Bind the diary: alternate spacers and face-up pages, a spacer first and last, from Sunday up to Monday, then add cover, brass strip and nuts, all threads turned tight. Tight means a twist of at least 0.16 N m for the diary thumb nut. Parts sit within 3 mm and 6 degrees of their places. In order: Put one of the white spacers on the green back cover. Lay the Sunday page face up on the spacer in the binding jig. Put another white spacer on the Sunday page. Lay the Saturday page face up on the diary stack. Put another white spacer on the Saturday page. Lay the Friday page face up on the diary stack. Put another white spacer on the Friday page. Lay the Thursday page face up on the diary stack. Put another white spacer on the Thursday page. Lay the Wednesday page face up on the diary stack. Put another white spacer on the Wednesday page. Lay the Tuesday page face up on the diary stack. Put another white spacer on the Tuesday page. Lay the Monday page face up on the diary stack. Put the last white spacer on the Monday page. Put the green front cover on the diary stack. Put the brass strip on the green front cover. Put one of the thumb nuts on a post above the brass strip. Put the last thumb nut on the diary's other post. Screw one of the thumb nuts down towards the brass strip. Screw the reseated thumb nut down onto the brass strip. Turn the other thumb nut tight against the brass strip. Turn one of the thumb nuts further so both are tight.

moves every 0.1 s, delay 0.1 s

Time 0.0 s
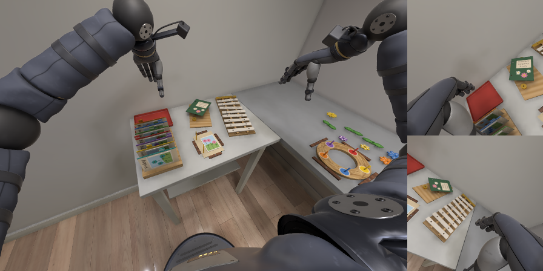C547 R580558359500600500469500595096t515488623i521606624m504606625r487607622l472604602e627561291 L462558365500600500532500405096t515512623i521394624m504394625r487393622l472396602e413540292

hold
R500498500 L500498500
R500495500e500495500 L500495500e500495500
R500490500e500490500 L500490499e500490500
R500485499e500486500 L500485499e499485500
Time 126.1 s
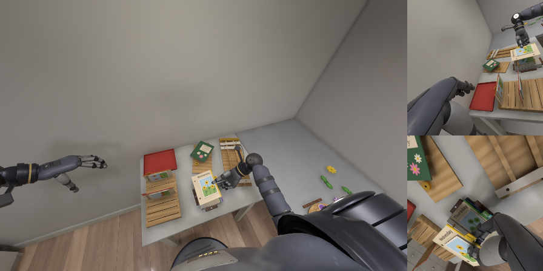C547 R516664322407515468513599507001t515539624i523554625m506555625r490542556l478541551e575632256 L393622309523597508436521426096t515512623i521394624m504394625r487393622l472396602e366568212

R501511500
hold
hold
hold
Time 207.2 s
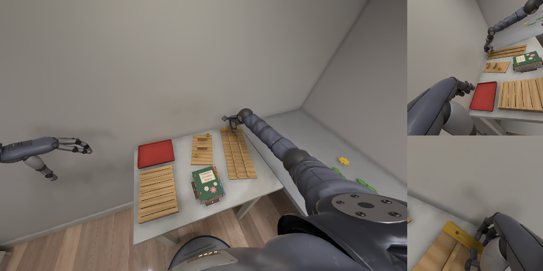C547 R547655408500600500487500599007t518530606i518561608m506544567r490541560l479540554e583601312 L393597309523597508436521426096t515512623i521394624m504394625r487393622l472396602e365562211

R481477467497481500500
R480479467497481501500
R480483467497481501500
R481486467497481501500
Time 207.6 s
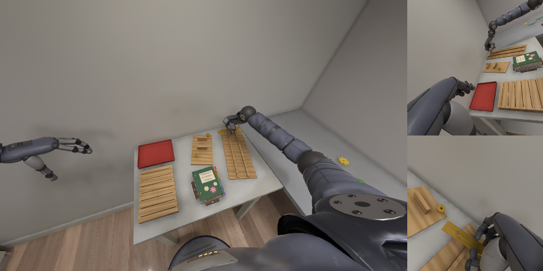C547 R539645394500600497461503592007t518530606i518561608m506544567r490541560l479540554e593599308 L393597309523597508436521426096t515512623i521394624m504394625r487393622l472396602e365562211

R481490466497482500500
R481492466498482500500
R480495466498481501500
R481498466497481501500
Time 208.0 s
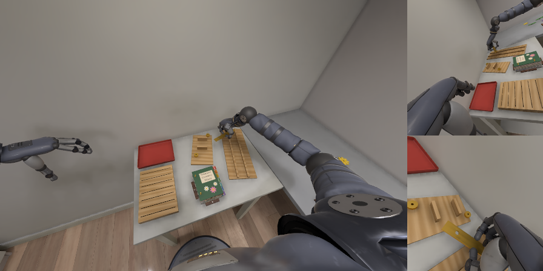C547 R531641380502600494438506578007t518530606i518561608m506544567r490541560l479540554e599597306 L393597309523597508436521426096t515512623i521394624m504394625r487393622l472396602e365562211

R481500466497482500500
R481501466498482500500
R481501466498482501500
R481500466497482501500
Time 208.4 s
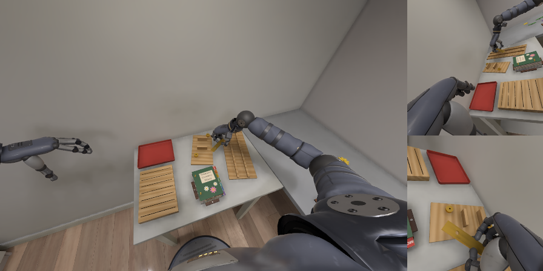C547 R523641365504600492419508558007t518530606i518561608m506544567r490541560l479540554e601597304 L393597309523597508436521426096t515512623i521394624m504394625r487393622l472396602e365562211

R481500466497482500500
R481500466498482500500
R481500466498482500500
R481500466498481500500
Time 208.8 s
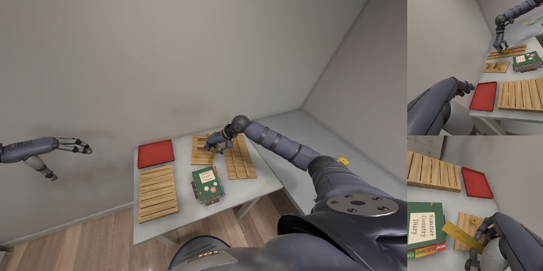C547 R515642350506599490406509534007t518530606i518561608m506544567r490541560l479540554e600598303 L393597309523597508436521426096t515512623i521394624m504394625r487393622l472396602e365562211

R481499466498481500500
R481500466497482501500
R481501466497482501500
R481500466498482500500
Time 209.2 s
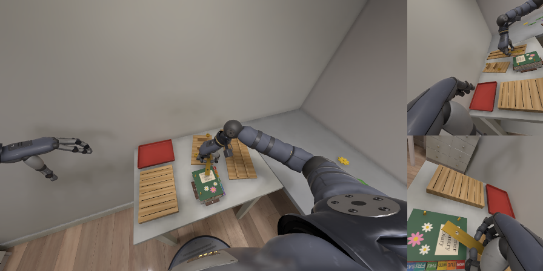C547 R506642335508599489401509507007t518530606i518561608m506544567r490541560l479540554e596600305 L393597309523597508436521426096t515512623i521394624m504394625r487393622l472396602e365562211

R481500466498482500500
R481500466498482500500
R483503469498484500500
R486508475498487500500
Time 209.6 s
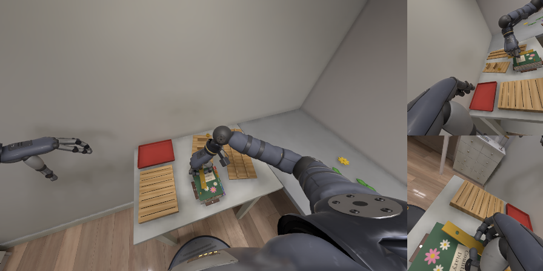C547 R498642321511599489402509480007t518530606i518561608m506544567r490541560l479540554e590603306 L393597309523597508436521426096t515512623i521394624m504394625r487393622l472396602e365562211

R491513484498491500500
R497515493
R500513498
hold
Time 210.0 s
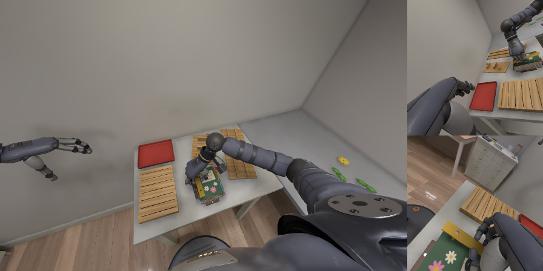C547 R495647315513598488405509469007t518530606i518561608m506544567r490541560l479540554e585607306 L393597309523597508436521426096t515512623i521394624m504394625r487393622l472396602e365562211

R500501500
hold
hold
R500500500502500503500
R500502500504500506500
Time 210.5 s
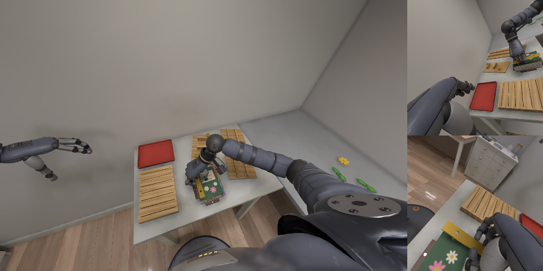C547 R495648315512599489405508470007t518530606i518561608m506544567r490541560l479540554e586607306 L393597309523597508436521426096t515512623i521394624m504394625r487393622l472396602e365562211

R500503500505499508500
R500504500506498509500
R500505500505499508500
R500505500504500506500
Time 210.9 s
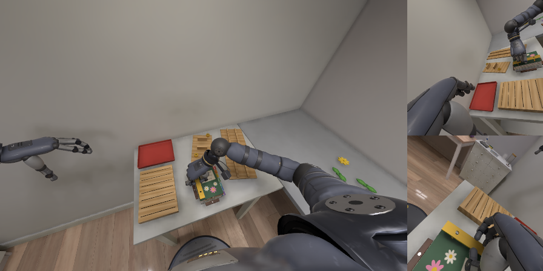C547 R495650315501600496405500468007t518530606i518561608m506544567r490541560l479540554e590608302 L393597309523597508436521426096t515512623i521394624m504394625r487393622l472396602e365562211

hold
hold
R500500500
hold
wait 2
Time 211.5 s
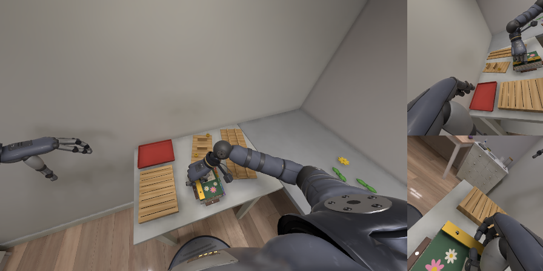C547 R495651315497600499405497469007t518530606i518561608m506544567r490541560l479540554e592608300 L393597309523597508436521426096t515512623i521394624m504394625r487393622l472396602e365562211

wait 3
R501501500500499500500
R501502500500499499500
R500503500499499499500
R500503499
R500502499500500500500
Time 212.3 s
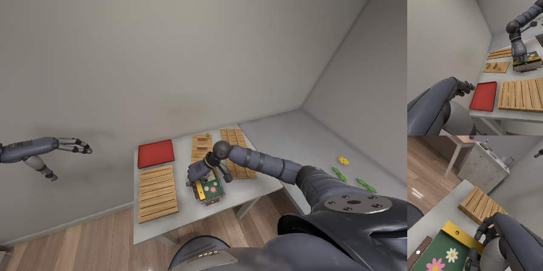C547 R495652315498600498405497467007t518530606i518561608m506544567r490541560l479540554e591608300 L393597309523597508436521426096t515512623i521394624m504394625r487393622l472396602e365562211

hold
hold
R500503500
R500506500t499501499
